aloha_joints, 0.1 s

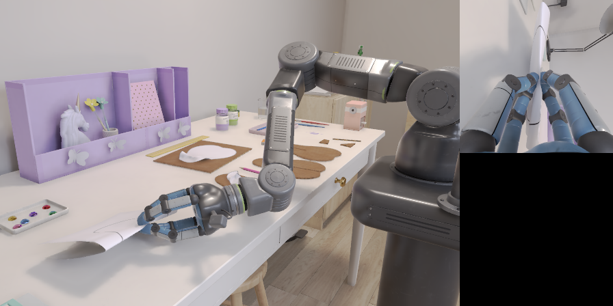R joints 5 79 57 121 -13 -64 -2, 413 477 50, 64 75 -19, 69 -46 56, 0, tips 0 -5 147, 9 3 148, 2 9 148, -8 -1 149. Camera -56 909 382, 53 -79 -30, -83 -56 1
[0.088, 1.384, 0.990, 2.107, -0.222, -1.115, -0.033, 0.00, 0.000, -0.005, 0.147, 0.009, 0.003, 0.148, 0.002, 0.009, 0.148, -0.008, -0.001, 0.149]

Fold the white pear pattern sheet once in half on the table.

[0.088, 1.383, 0.992, 2.109, -0.212, -1.111, -0.034, 0.00, 0.000, 0.026, 0.124, -0.033, 0.000, 0.111, 0.000, -0.035, 0.110, 0.037, 0.000, 0.108]
